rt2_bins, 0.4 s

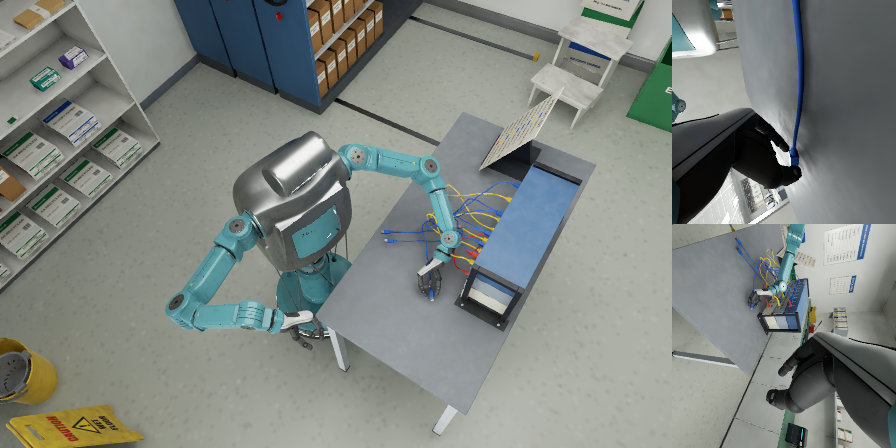R 515 -270 1190, 65 0 -76, 1 100 1, 14, tips 15 26 124, 15 68 126, 6 44 74. L 529 223 818, 71 -41 -58, 58 80 15, 14, tips 15 -26 125, 15 -68 125, 6 -43 74. Base. Camera 954 -395 2526, -45 27 -85, 62 78 -9

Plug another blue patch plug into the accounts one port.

0 128 128 128 128 128 128 217 128 128 128 128 128 128 128 128 128 128 127 126 128 128 128 217 128 128 128 128 128 128 128 128 128 128 128 128
